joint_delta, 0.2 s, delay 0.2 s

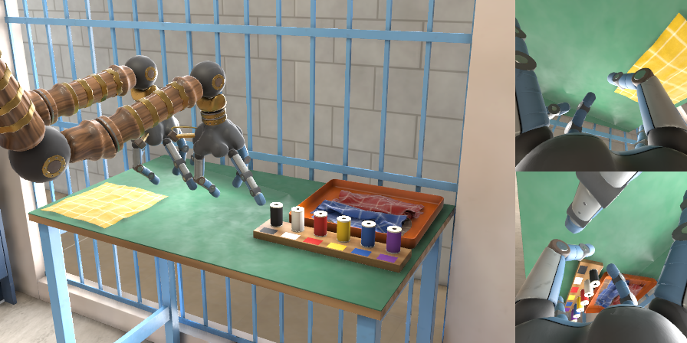R joints -23 28 39 86 -15 -96 5, 759 -287 97, 20 0 -98, 90 -39 18, 41, tips 0 -30 179, 146 0 157, 0 30 179, -146 0 157. L joints -54 42 48 68 -30 -86 -14, 757 -97 99, 19 -3 -98, -90 39 -19, 41, tips 0 30 179, 146 0 158, 0 -30 179, -146 0 157. Torso joints 516. Base. Camera -390 -1065 618, 81 48 -33, 51 -86 -2

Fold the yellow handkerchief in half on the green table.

R438494485499494494585508t500495500i500500500m500504500r500500500 L519462520571522462424509t500505500i500500500m500494500r500500500
